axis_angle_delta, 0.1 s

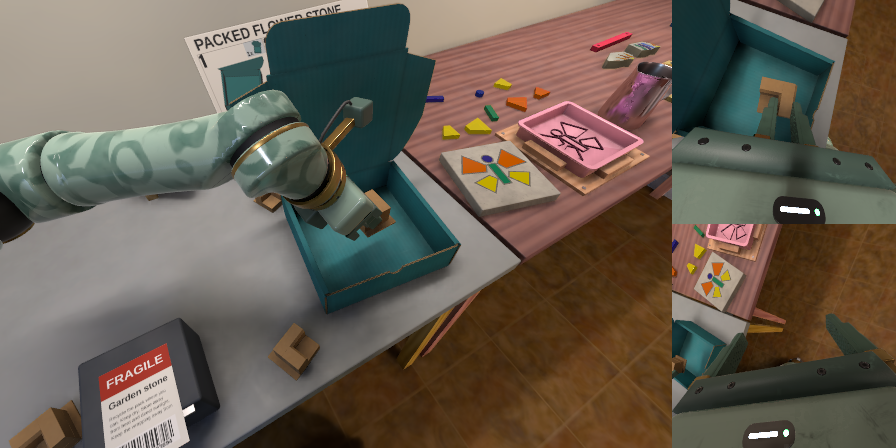R 297 -471 270, 51 -16 -84, -46 -88 -12, 110. L 466 -43 128, 32 -49 -81, -84 -54 0, 19. Base. Head 0 52. Camera 184 0 467, 61 0 -79, 0 -100 0

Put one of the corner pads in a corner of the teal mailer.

right position: 0.0 0.0 0.0; rotation: 0.68 -0.59 0.43 0.1
left position: 0.3 -4.4 -1.1; rotation: -0.03 0.00 -1.00 6.5; gripper: 1.7
base: 0.0 0.0 0.0
